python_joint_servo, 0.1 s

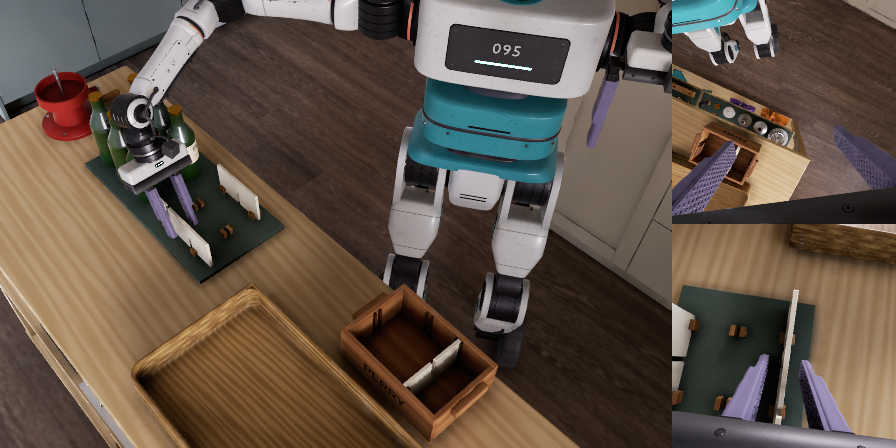R joints 86 91 -106 76 -64 66 -80, 380 -572 59, 19 29 -94, 83 -55 0, 40. L joints 155 34 -124 89 140 -101 44, 389 207 460, 0 0 -100, 0 100 0, 128. Torso joints 362. Base. Camera 1216 -39 1140, -64 -16 -75, -24 97 0
right.servo_j([1.503, 1.589, -1.850, 1.333, -1.118, 1.150, -1.395])
right.gripper.move(0.040)
left.servo_j([2.710, 0.592, -2.159, 1.558, 2.445, -1.771, 0.772])
left.gripper.move(0.128)
torso.move(0.362)
base.move(0.000, 0.000, 0.000)

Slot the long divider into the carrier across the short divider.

right.servo_j([1.502, 1.589, -1.850, 1.333, -1.118, 1.148, -1.395])
right.gripper.move(0.000)
